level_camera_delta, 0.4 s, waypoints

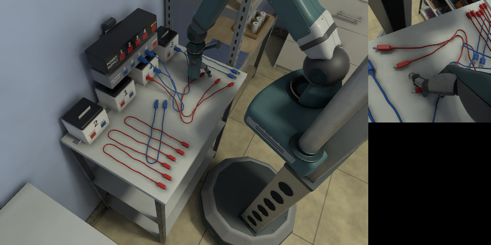R 101 828 837, 18 80 57, -24 60 -76, 0, tips 73 46 108, 20 39 118, 5 40 64. Base. Camera 841, 4 82 56, 100 -5 0

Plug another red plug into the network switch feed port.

R502507500500500500500t500501499i496523508m500500500 B500500500
